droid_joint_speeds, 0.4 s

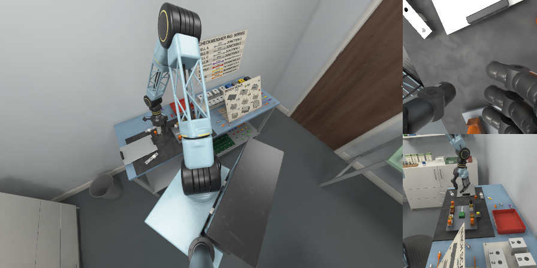R joints 53 44 29 118 -24 35 48, 524 -223 140, -11 18 -98, 56 -80 -21, 33, tips 0 -29 176, 30 26 178, 0 27 178, -30 27 178. Torso joints 627. Base. Camera -24 140 967, 28 -50 -82, -87 -49 0

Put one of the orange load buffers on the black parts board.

[0.24, -0.18, 0.03, 0.41, -0.87, -0.37, -1.01, 0.78, 0.000, 0.000, 0.000, 0.000, 0.000, 0.000, 0.000, 0.000, 0.000, 0.000, 0.000, 0.000, -0.002, 0.000, 0.000, 0.000]
